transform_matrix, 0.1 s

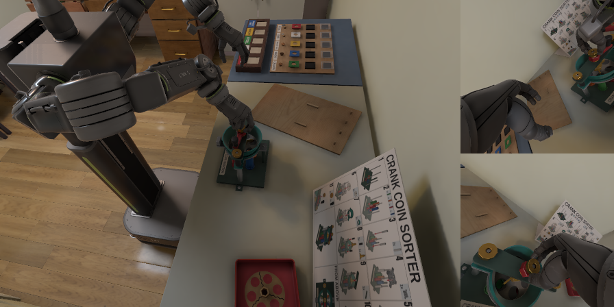R 511 -52 1006, 0 0 -100, 97 -25 0, 22, tips 7 22 104, 20 55 106, 6 57 106, -8 36 47, -18 35 42. L 456 162 1079, -1 0 -100, -99 17 0, 49, tips 13 -8 104, 20 -70 105, 6 -70 105, -8 -34 55, -18 -32 50. Base. Camera 629 -543 1556, -19 57 -80, 98 19 -10
right matrix: 0.245 0.969 0.000 0.511 0.969 -0.245 0.000 -0.052 0.000 0.000 -1.000 1.006; gripper: 0.022; thumb: 0.007 0.022 0.104; index: 0.020 0.055 0.106; middle: 0.006 0.057 0.106; ring: -0.008 0.036 0.047; little: -0.018 0.035 0.042
left matrix: -0.169 -0.986 -0.005 0.456 -0.986 0.169 -0.004 0.162 0.005 0.004 -1.000 1.079; gripper: 0.049; thumb: 0.013 -0.008 0.104; index: 0.020 -0.070 0.105; middle: 0.006 -0.070 0.105; ring: -0.008 -0.034 0.055; little: -0.018 -0.032 0.050
base: 0.000 0.000 0.000

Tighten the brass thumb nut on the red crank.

right matrix: 0.250 0.968 -0.001 0.510 0.968 -0.250 0.000 -0.052 0.000 -0.001 -1.000 1.011; gripper: 0.024; thumb: 0.008 0.020 0.104; index: 0.020 0.057 0.106; middle: 0.006 0.058 0.106; ring: -0.009 0.035 0.047; little: -0.018 0.035 0.043
left index: 0.020 -0.071 0.105; little: -0.017 -0.033 0.050
